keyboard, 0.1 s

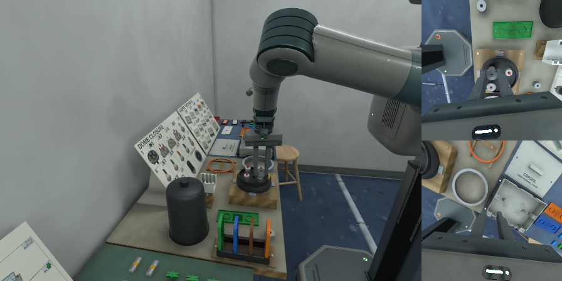R 251 433 1071, 0 100 0, -13 0 99, 30. L 175 475 740, 0 100 0, -100 0 5, 29. Base. Camera 601, -2 41 91, 100 4 0

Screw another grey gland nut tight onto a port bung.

L> f3 x11
